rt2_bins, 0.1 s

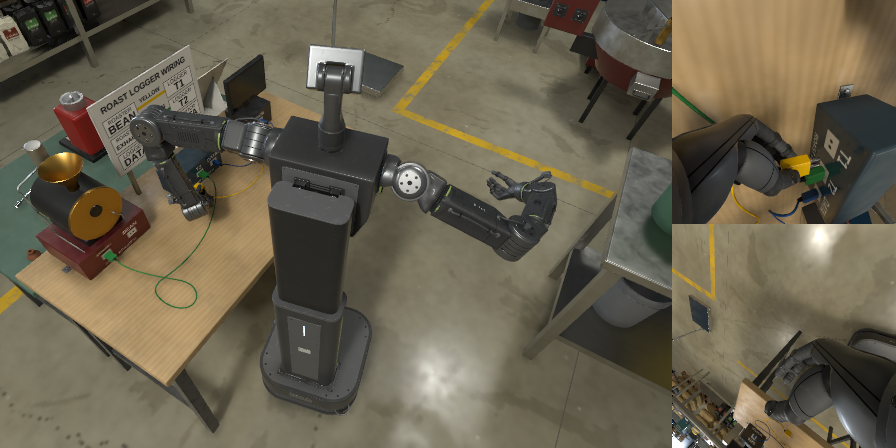R 423 -476 1059, 55 84 6, 16 -4 -99, 29, tips 12 18 105, 20 60 106, 5 60 105, -8 34 55, -18 33 50. L 165 510 910, 91 41 -2, 1 2 100, 8, tips 13 -26 104, 20 -46 106, 5 -47 105, -9 -36 47, -18 -35 43. Base. Camera -739 -208 2096, 60 14 -79, 28 -96 5

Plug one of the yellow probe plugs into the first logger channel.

0 128 128 128 128 128 128 163 128 128 128 128 128 128 128 128 128 128 128 128 128 128 128 128 130 126 128 128 128 255 128 128 128 128 128 128 128 128 128 128 128 128 128 128 128 128 128 128
